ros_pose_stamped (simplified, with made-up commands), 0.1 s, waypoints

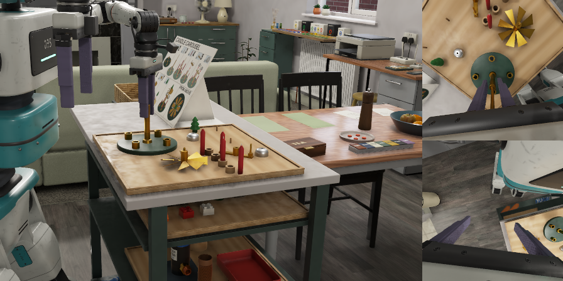R 259 -160 1123, 0 0 -100, 0 100 0, 128. L 334 280 980, 0 0 -100, -27 -96 0, 29. Camera 568 -1217 1357, -3 96 -29, 100 4 3
right_pose: {position: {x: 0.2594, y: -0.1598, z: 1.1235}, orientation: {x: 0.000, y: 1.000, z: 0.000, w: 0.000}}
right_gripper: {position: 0.1280}
left_pose: {position: {x: 0.3340, y: 0.2801, z: 0.9799}, orientation: {x: -0.991, y: 0.135, z: 0.000, w: 0.002}}
left_gripper: {position: 0.0291}

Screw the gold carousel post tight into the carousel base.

right_pose: {position: {x: 0.2594, y: -0.1599, z: 1.1235}, orientation: {x: 0.006, y: 1.000, z: 0.000, w: 0.000}}
left_pose: {position: {x: 0.3339, y: 0.2796, z: 0.9792}, orientation: {x: -0.952, y: -0.307, z: 0.000, w: 0.001}}
